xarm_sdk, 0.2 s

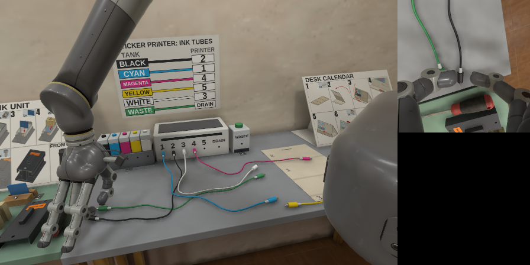R 625 219 47, -2 4 -100, -54 84 4, 18, tips 0 -22 158, 30 124 157, 0 20 160, -30 121 161. Base. Camera 122 332 405, 67 -64 -36, -71 -71 -6
arm.set_servo_cartesian([625.4, 219.0, 46.7, 177.5, 0.0, -147.5])
arm.set_gripper_position(102)
arm.move_thumb(0.0, -21.9, 157.6)
arm.move_index(30.3, 124.2, 157.4)
arm.move_middle(0.0, 19.7, 160.2)
arm.move_ring(-30.3, 120.6, 160.7)
base.move(0.0, 0.0, 0.0)

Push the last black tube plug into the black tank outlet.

arm.set_servo_cartesian([618.7, 212.4, 23.6, 177.5, 0.1, -147.5])
arm.set_gripper_position(100)
arm.move_thumb(0.0, -22.4, 157.5)
arm.move_index(30.3, 124.7, 157.4)
arm.move_middle(0.0, 20.0, 160.3)
arm.move_ring(-30.3, 124.2, 157.1)
base.move(0.3, 0.0, 0.0)
